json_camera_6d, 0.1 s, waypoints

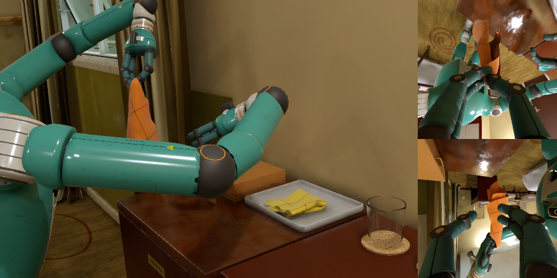R -22 -3 1200, -69 33 64, -59 25 -76, 36, tips 0 -27 145, 12 26 146, -12 26 147. L -192 -147 1267, -6 97 -23, 90 -4 -43, 0, tips 0 0 144, 12 1 145, -12 -4 146. Base. Camera 520, -7 -96 -26
{"right": {"position": [-0.022, -0.003, 1.200], "rotation": [0.415, 0.910, -0.023, -0.594, 0.251, -0.764], "gripper": 0.036, "thumb": [0.000, -0.027, 0.145], "index": [0.012, 0.026, 0.146], "middle": [-0.012, 0.026, 0.147]}, "left": {"position": [-0.192, -0.147, 1.267], "rotation": [0.426, 0.233, 0.874, 0.902, -0.041, -0.429], "gripper": 0.000, "thumb": [0.000, 0.000, 0.144], "index": [0.012, 0.001, 0.145], "middle": [-0.012, -0.004, 0.146]}, "base": [0.000, 0.000, 0.000]}

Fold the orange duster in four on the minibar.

{"right": {"position": [-0.022, -0.002, 1.200], "rotation": [0.409, 0.912, -0.028, -0.607, 0.249, -0.755], "gripper": 0.036, "thumb": [0.000, -0.027, 0.145], "index": [0.012, 0.026, 0.146], "middle": [-0.012, 0.026, 0.147]}, "left": {"position": [-0.190, -0.146, 1.271], "rotation": [0.568, 0.236, 0.788, 0.811, 0.004, -0.585], "gripper": 0.000, "thumb": [0.000, -0.028, 0.124], "index": [0.012, 0.019, 0.133], "middle": [-0.012, 0.020, 0.132]}, "base": [0.000, 0.000, 0.000]}
